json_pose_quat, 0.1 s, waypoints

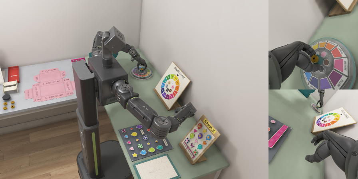R 418 -323 117, 0 0 -100, 35 94 0, 45, tips 12 11 105, 20 68 105, 5 68 105, -8 34 55, -18 33 50. L 523 375 46, -1 2 -100, -89 46 2, 35, tips 13 -15 105, 20 -63 105, 5 -63 105, -8 -34 52, -18 -33 47. Base. Camera -395 -1153 1265, 38 67 -64, 89 -45 5
{"right": {"position": [0.418, -0.323, 0.117], "rotation": [0.002, -0.176, -0.984, 0.001], "gripper": 0.045, "thumb": [0.012, 0.011, 0.105], "index": [0.020, 0.068, 0.105], "middle": [0.005, 0.068, 0.105], "ring": [-0.008, 0.034, 0.055], "little": [-0.018, 0.033, 0.050]}, "left": {"position": [0.523, 0.375, 0.046], "rotation": [0.002, 0.520, -0.854, -0.011], "gripper": 0.035, "thumb": [0.013, -0.015, 0.105], "index": [0.020, -0.063, 0.105], "middle": [0.005, -0.063, 0.105], "ring": [-0.008, -0.034, 0.052], "little": [-0.018, -0.033, 0.047]}, "base": [0.000, 0.000, 0.000]}

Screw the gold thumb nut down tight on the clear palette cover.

{"right": {"position": [0.418, -0.323, 0.118], "rotation": [0.002, -0.178, -0.984, 0.001], "gripper": 0.044, "thumb": [0.012, 0.010, 0.105], "index": [0.020, 0.069, 0.105], "ring": [-0.008, 0.035, 0.055]}, "left": {"position": [0.524, 0.372, 0.047], "rotation": [0.001, 0.759, -0.651, -0.001], "thumb": [0.013, -0.014, 0.104], "ring": [-0.008, -0.033, 0.054]}, "base": [0.000, 0.000, 0.001]}
